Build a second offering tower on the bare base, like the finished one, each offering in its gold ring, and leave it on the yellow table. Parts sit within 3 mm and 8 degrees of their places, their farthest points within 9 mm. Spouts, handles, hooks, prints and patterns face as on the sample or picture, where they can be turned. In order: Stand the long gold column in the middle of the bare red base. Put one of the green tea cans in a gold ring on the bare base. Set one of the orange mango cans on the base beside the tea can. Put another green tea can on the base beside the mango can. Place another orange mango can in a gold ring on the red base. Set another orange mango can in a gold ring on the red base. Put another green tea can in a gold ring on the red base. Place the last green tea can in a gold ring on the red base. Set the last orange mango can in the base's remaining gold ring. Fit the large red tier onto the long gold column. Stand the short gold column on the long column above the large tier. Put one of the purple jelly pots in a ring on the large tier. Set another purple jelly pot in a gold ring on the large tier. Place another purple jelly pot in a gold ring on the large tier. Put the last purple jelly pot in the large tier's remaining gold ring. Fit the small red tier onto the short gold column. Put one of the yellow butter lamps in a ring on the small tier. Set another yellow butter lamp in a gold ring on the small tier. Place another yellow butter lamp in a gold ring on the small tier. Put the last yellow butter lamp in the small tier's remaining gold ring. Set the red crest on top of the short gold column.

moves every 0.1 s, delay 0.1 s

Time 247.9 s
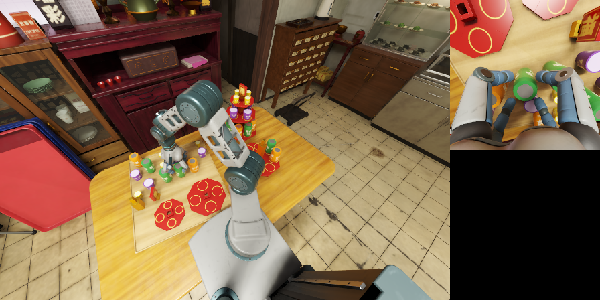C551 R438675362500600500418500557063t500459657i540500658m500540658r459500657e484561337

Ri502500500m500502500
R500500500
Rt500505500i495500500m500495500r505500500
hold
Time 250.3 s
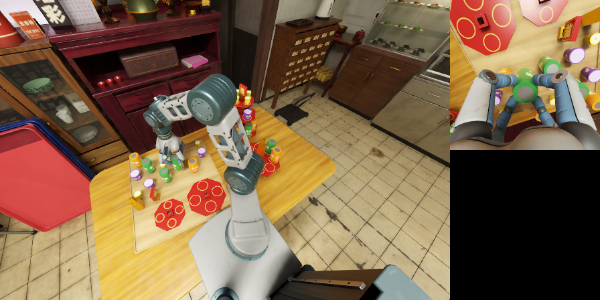C551 R439654362500600500420500560046t500468657i532500657m500533657r467500657e495554332

R544474503500507499500
R551482503499509499500
R554488503499509500500
R556493504500509500500
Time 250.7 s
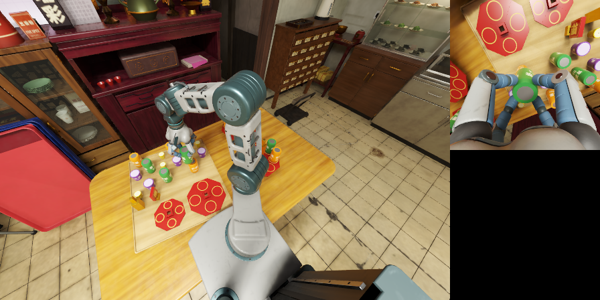C551 R459642364500600500428500569046t500468657i532500657m500533657r467500657e517550324

R556495504500509499500
R555496503500509499500
R555497503500509499500e535499484
R555497504500510500500e532500484
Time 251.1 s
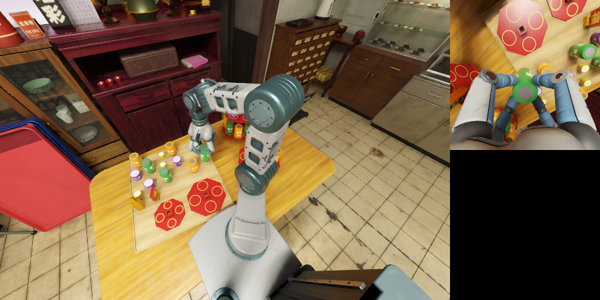C551 R479640365500600500436499577046t500468657i532500657m500533657r467500657e529549319

R555498504499510500500
R554498504499509499500
R555498503500509499500
R556498503500509499500
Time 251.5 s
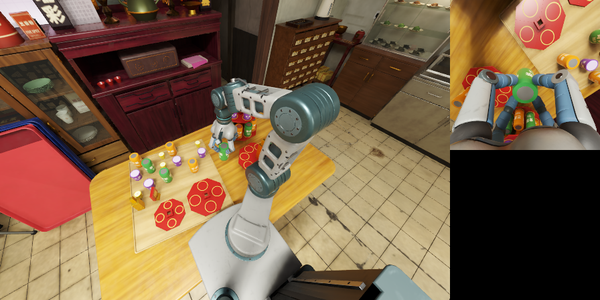C551 R502639367499600500447500585046t500468657i532500657m500533657r467500657e541549311

R556498504500509500500
R555499504500509500500
R555501503500510499500
R555502503500510499500
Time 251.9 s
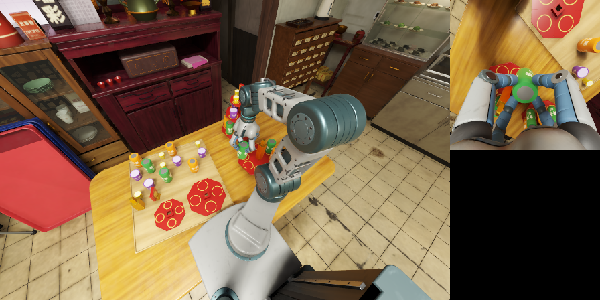C551 R526639369499600500459500591046t500468657i532500657m500533657r467500657e547549304

R554504504500509499500
R554506504500509499500
R553509504500509499500
R548515503500508499500
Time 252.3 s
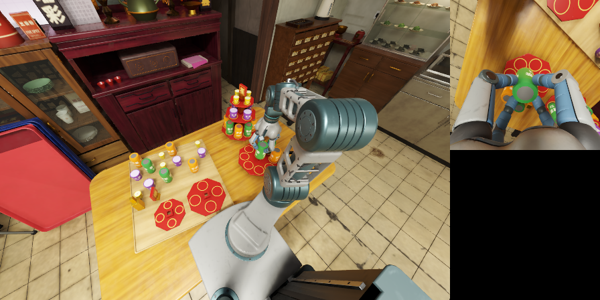C551 R549641370499600500472500596046t500468657i532500657m500533657r467500657e550549304

R540521503501507499500
R525529502501506499500e512502517
R511536501500505500500
R503539500500503500500
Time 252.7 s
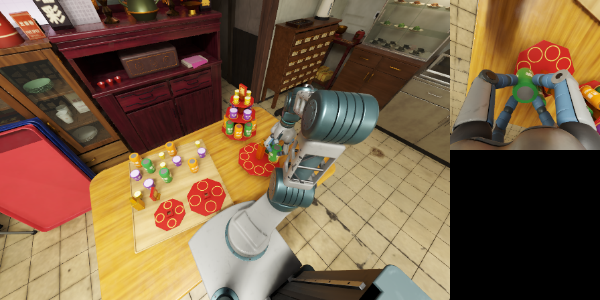C551 R566650372500600500482500598046t500468657i532500657m500533657r467500657e555549310

R500537500501502499500
R499528500
R499517500
R499507500500500500500
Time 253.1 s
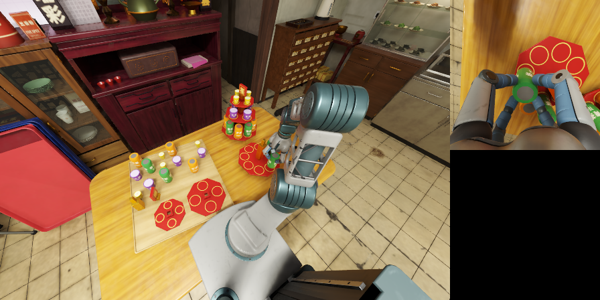C551 R567665372500600500486500599046t500468657i532500657m500533657r467500657e557551319

hold
hold
hold
R499503500
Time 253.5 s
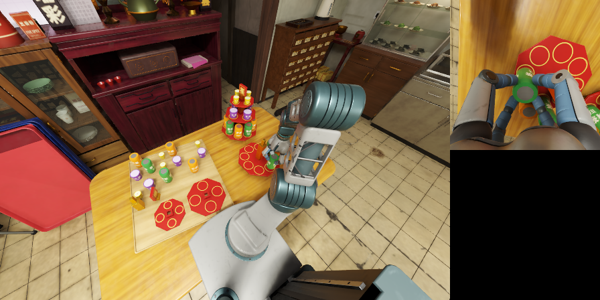C551 R567667372500600500486500599046t500468657i532500657m500533657r467500657e557551321

R499507500
R499508500
R500506500
R500504500
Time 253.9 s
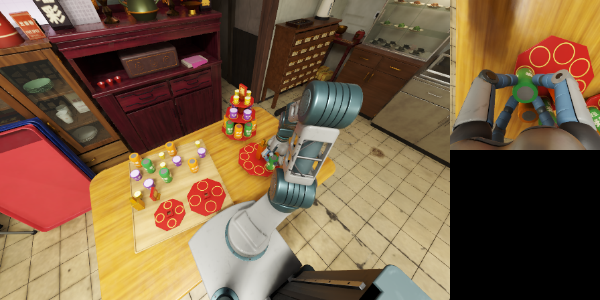C551 R566670372500600500485500599046t500468657i532500657m500533657r467500657e557552323

R500503500t500506498i489501496m499488496r512501496
Rt500502500i496500499m500496499r504500499
R500500500t500499500i501500500m500501500r499500500
Rt500497500i503500500m500503500r497500500
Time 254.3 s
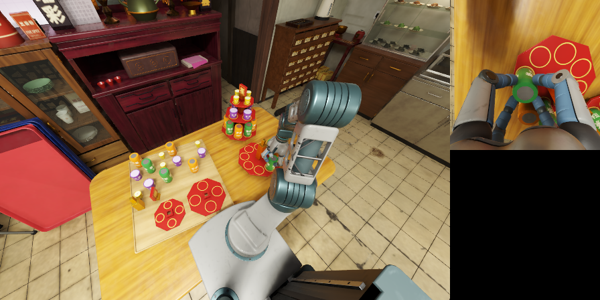C551 R566671372500600500486500599048t500467657i533500657m500534657r466500657e557552324

Rt500496500i504500500m500504500r496500500
hold
Rt500498500
Rt500498500i502500500
Rr499500500
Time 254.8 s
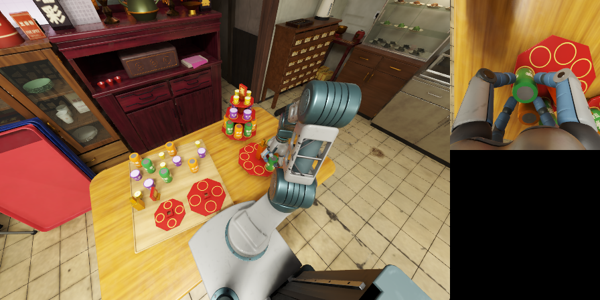C551 R566671372500600500486500599057t500462657i538500658m500538658r462500658e557552324

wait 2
R500496500
R500490500
R500481500
R499472500t500496500i504500500m500504500r496500500
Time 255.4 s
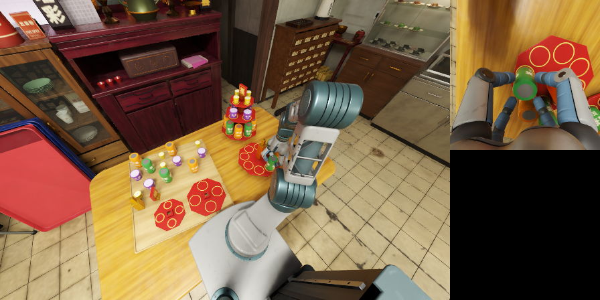C551 R566668372500600500486500599057t500462657i538500658m500538658r462500658e557552323

R498460500
R496451499
R489448497500499500500
R480452495
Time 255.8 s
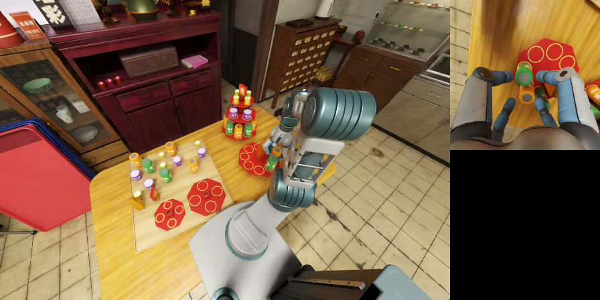C551 R565650372500600501486499599065t500458657i542500658m500542658r458500658e554549311

R467463492499498500500
R457475491e495502480
R450489490499498501500
R447499491
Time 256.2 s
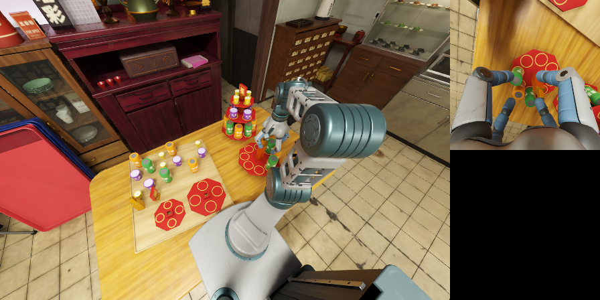C551 R551636368501600501483499599065t500458657i542500658m500542658r458500658e551549300

R445508492499498501500
R444512494
R445514495500498500500
R446514496
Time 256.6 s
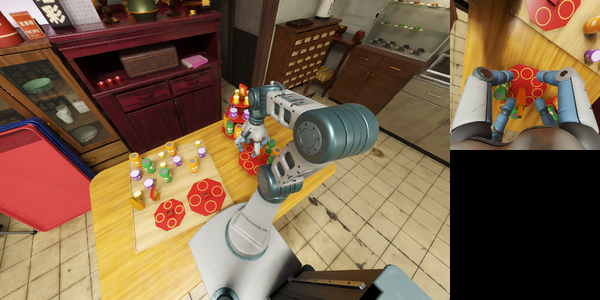C551 R528640365500600500481500598065t500458657i542500658m500542658r458500658e548550299

R446514497500498501500
R446514499
R446514501500498501500
R446514502
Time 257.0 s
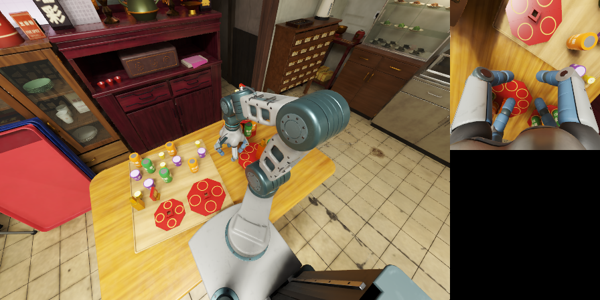C551 R505646364501600500479500598065t500458657i542500658m500542658r458500658e542550307

R447515504500498501500
R448516505
R448518507500499501500
R448519508500499500500
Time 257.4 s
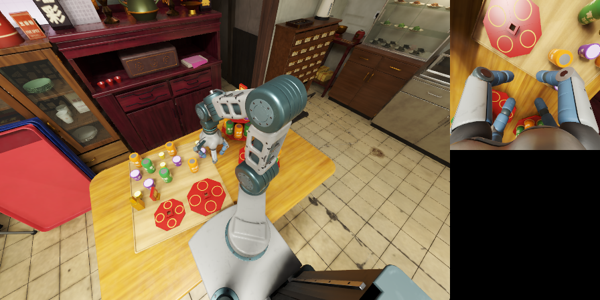C551 R483652365500600500477500597065t500458657i542500658m500542658r458500658e527549319

R450521509500498500500
R453522510
R460524509
R469524508
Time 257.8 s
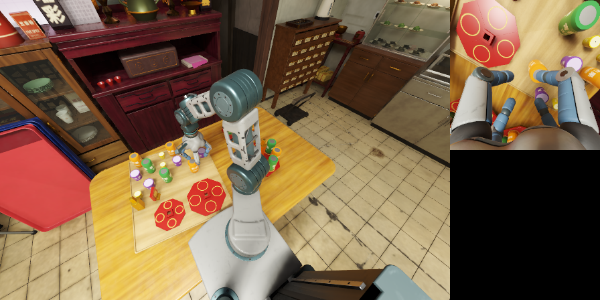C551 R462661369501600499475501597065t500458657i542500658m500542658r458500658e508551331

R482520506501500501500
R493513503
R498506501
R500502500
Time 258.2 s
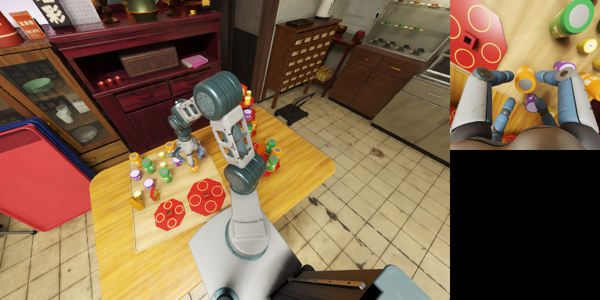C551 R455669370500600500475500597065t500458657i542500658m500542658r458500658e497555337

hold
hold
hold
R500506500
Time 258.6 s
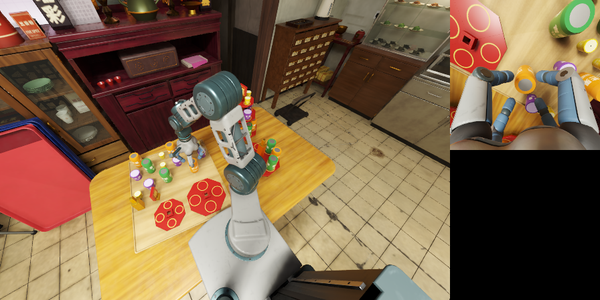C551 R455669371500600500475500597065t500458657i542500658m500542658r458500658e497555337

R500511500
R500514500
R500514500i499500500m500499500r501500500
R500511500t500503499i494500498m500494498r507500498
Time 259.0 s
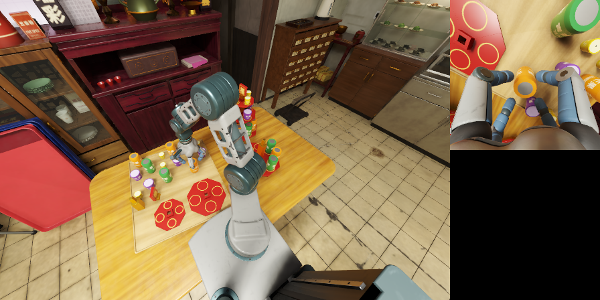C551 R455674371500600500475500597065t500458657i542500658m500542658r458500658e495556338

R500508500t500500501i499500500m500499500r501500500
R500504500t500504500i494500499m500494499r506500499
Rt500500501i501500501m500501501r498500501
hold
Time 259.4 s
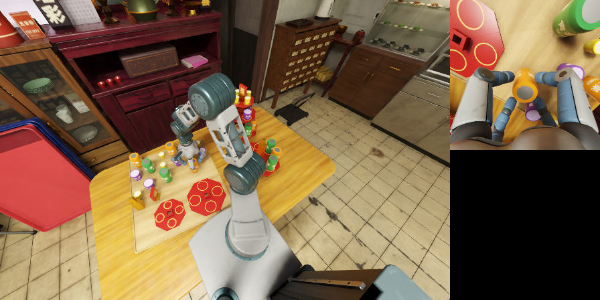C551 R455676371500600500475500597059t500460657i538500657m500538657r462500657e493558340

Rt500505500i496500501m500496501r504500501
Rr505500500
Rt500506500i495500500m500495500r506500500
Rt500505500i494500500m500494500r506500500
Rt500505500i494500500m500499500r502500500
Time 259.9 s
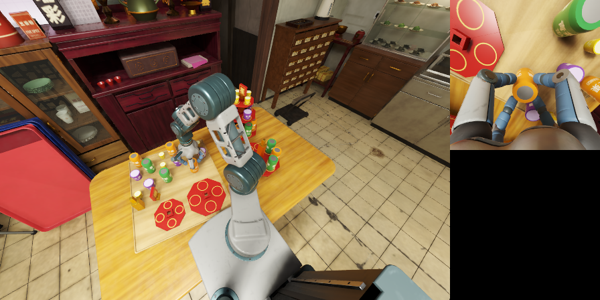C551 R455676371500600500475500597051t500465658i535500658m500535658r465500658e493558340

Rt500502499i497500499m500496499r503500499
Rt500505497i491500496m500490496r509500496
Rt500509496i486500494m500484494r516500494
Rt500511496i484500493m500483493r517500493
R500500500r516500494
Rt500510497i485500494m500484494
hold
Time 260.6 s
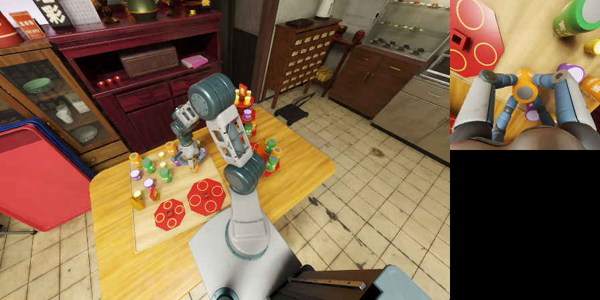C551 R455677371500600500475500597046t500468657i532500657m500533657r467500657e493558340

hold
R501496501
R503491501e511498497
R511484504
R520479507
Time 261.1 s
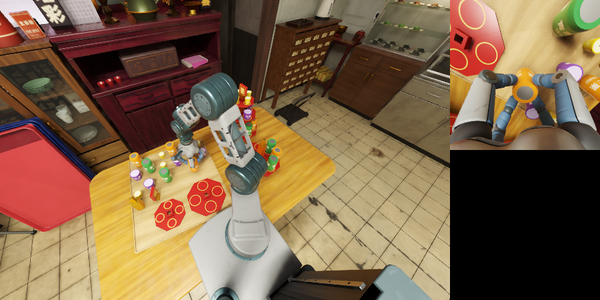C551 R456674371500600500475500597046t500468657i532500657m500533657r467500657e495557339

R532476513
R541475517500499500500
R548477519
R549480519500499500500
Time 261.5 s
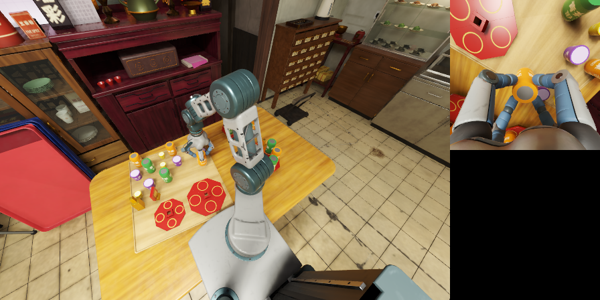C551 R470664377500600500474500597046t500468657i532500657m500533657r467500657e507554337

R549483519500498500500
R551484520
R551485520500498499500
R551486520500498499500
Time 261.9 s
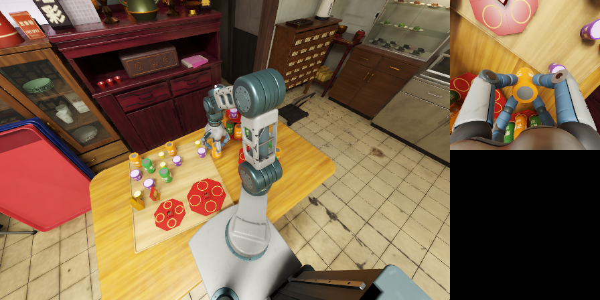C551 R494657386499600500472500596046t500468657i532500657m500533657r467500657e523551333

R551487520500498500500
R551487520500498500500
R551487520500498499500
R550487520500498499500
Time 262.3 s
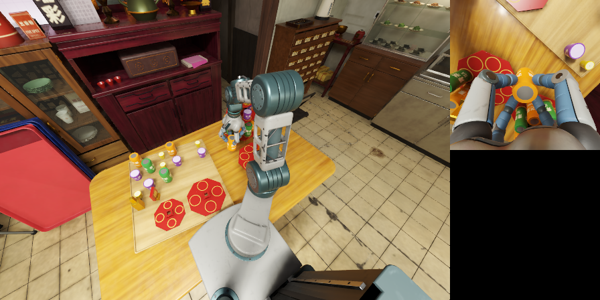C551 R513652394499600500469500595046t500468657i532500657m500533657r467500657e531551333

R551488521500498500500
R552488520500498500500
R551489520
R550491520501498499500e521507512
